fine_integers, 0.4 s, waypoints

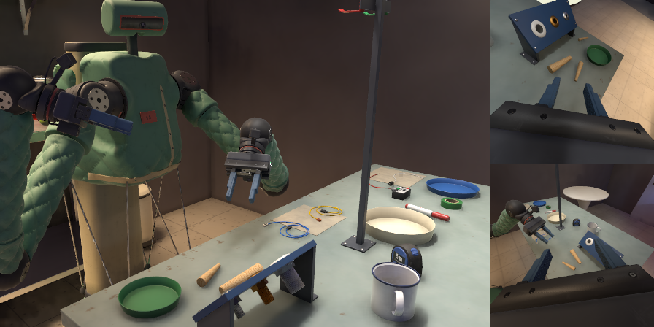R 587 -582 345, 72 60 -35, 69 -68 25, 82. L 695 -328 145, 22 -78 -58, -96 -28 1, 45. Camera 1184 -1162 501, -48 84 -27, 87 50 0
58720,-58153,34538,-21249,-11196,-16267,8200,69514,-32841,14476,19114,-14225,9778,4541

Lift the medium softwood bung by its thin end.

60970,-56755,29928,-20538,-12211,-14646,7800,69546,-41452,6810,18843,-16474,7942,4541
